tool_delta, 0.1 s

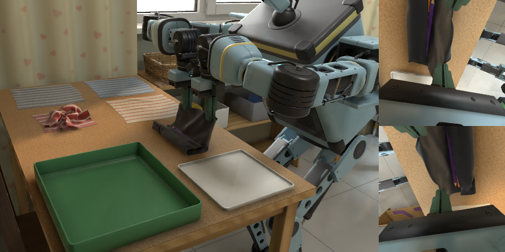R 14 424 1143, 4 100 0, -85 4 -52, 2. L 84 417 1044, 4 100 1, 85 -4 52, 2. Base. Camera 506, 2 40 92, 100 -5 0

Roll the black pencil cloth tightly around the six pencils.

R500517495502500500499 L500481493498500500498
